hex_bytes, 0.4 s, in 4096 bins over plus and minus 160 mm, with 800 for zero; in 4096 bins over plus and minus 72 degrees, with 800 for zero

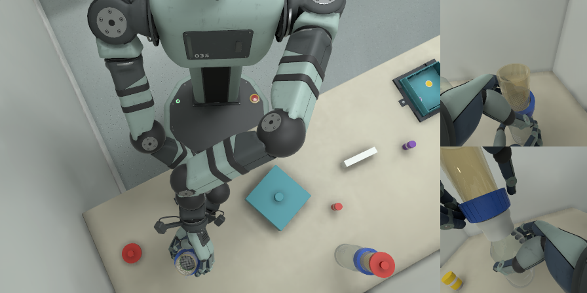R -77 1046 -91, 12 36 -93, -99 1 -12, 64, tips 13 1 104, 18 77 106, 4 78 105, -10 77 102. L -76 947 -92, -45 75 -48, -73 -1 68, 67, tips 12 1 105, 18 -79 105, 4 -79 105, -10 -80 102. Base. Camera 1906, 1 98 21, 100 -1 0

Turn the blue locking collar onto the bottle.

7FF80C80A90A7FC79C6618008008008008008008008008008008008008087FA8077367FD8F96AD80478A80880183A8058008248008018477FF800800800
